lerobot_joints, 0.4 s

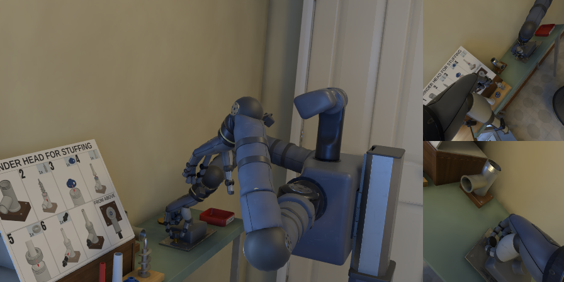R joints 99 14 -103 108 -122 72 -93, 493 62 47, -1 0 -100, 96 26 -1, 10, tips 17 29 124, 16 64 125, 6 44 70, -9 40 62, -21 39 56. L joints 99 98 -32 128 123 -105 24, 250 350 317, 0 0 -100, -94 34 0, 96, tips 15 12 123, 21 -106 124, 4 -106 125, -13 -107 122, -28 -104 102. Torso joints 619. Base. Camera -261 1520 669, 40 -90 -19, -91 -42 7
{"right_j1.pos": 99.4, "right_j2.pos": 13.5, "right_j3.pos": -102.7, "right_j4.pos": 107.8, "right_j5.pos": -122.0, "right_j6.pos": 72.4, "right_j7.pos": -92.5, "right_grip.pos": 10, "right_thumb_x.pos": 16.6, "right_thumb_y.pos": 28.9, "right_thumb_z.pos": 123.6, "right_index_x.pos": 16.1, "right_index_y.pos": 64.4, "right_index_z.pos": 124.7, "right_middle_x.pos": 6.0, "right_middle_y.pos": 43.6, "right_middle_z.pos": 70.1, "right_ring_x.pos": -9.4, "right_ring_y.pos": 40.4, "right_ring_z.pos": 62.2, "right_little_x.pos": -20.7, "right_little_y.pos": 39.4, "right_little_z.pos": 55.9, "left_j1.pos": 98.5, "left_j2.pos": 97.7, "left_j3.pos": -31.6, "left_j4.pos": 127.6, "left_j5.pos": 123.4, "left_j6.pos": -104.9, "left_j7.pos": 23.6, "left_grip.pos": 100, "left_thumb_x.pos": 15.1, "left_thumb_y.pos": 12.0, "left_thumb_z.pos": 123.1, "left_index_x.pos": 21.1, "left_index_y.pos": -105.7, "left_index_z.pos": 124.2, "left_middle_x.pos": 4.0, "left_middle_y.pos": -106.2, "left_middle_z.pos": 125.3, "left_ring_x.pos": -12.5, "left_ring_y.pos": -106.9, "left_ring_z.pos": 121.5, "left_little_x.pos": -28.1, "left_little_y.pos": -104.4, "left_little_z.pos": 102.2, "t1.pos": 619.4, "forward.pos": 0.0, "left.pos": 0.0, "turn_left.pos": 0.0}

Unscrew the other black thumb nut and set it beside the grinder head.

{"right_j1.pos": 100.7, "right_j2.pos": 20.9, "right_j3.pos": -104.9, "right_j4.pos": 106.3, "right_j5.pos": -110.8, "right_j6.pos": 48.7, "right_j7.pos": -131.1, "right_grip.pos": 0, "right_thumb_x.pos": 16.6, "right_thumb_y.pos": 30.4, "right_thumb_z.pos": 123.5, "right_index_x.pos": 15.9, "right_index_y.pos": 63.7, "right_index_z.pos": 124.8, "right_middle_x.pos": 6.0, "right_middle_y.pos": 43.7, "right_middle_z.pos": 69.3, "right_ring_x.pos": -9.5, "right_ring_y.pos": 40.3, "right_ring_z.pos": 61.7, "right_little_x.pos": -21.0, "right_little_y.pos": 39.5, "right_little_z.pos": 55.5, "left_j1.pos": 98.5, "left_j2.pos": 97.3, "left_j3.pos": -31.3, "left_j4.pos": 127.4, "left_j5.pos": 123.3, "left_j6.pos": -105.3, "left_j7.pos": 23.8, "left_grip.pos": 100, "left_thumb_x.pos": 15.1, "left_thumb_y.pos": 12.0, "left_thumb_z.pos": 123.1, "left_index_x.pos": 21.1, "left_index_y.pos": -105.7, "left_index_z.pos": 124.2, "left_middle_x.pos": 4.0, "left_middle_y.pos": -106.2, "left_middle_z.pos": 125.3, "left_ring_x.pos": -12.5, "left_ring_y.pos": -106.9, "left_ring_z.pos": 121.5, "left_little_x.pos": -28.1, "left_little_y.pos": -104.4, "left_little_z.pos": 102.2, "t1.pos": 618.0, "forward.pos": 0.0, "left.pos": 0.1, "turn_left.pos": 0.0}
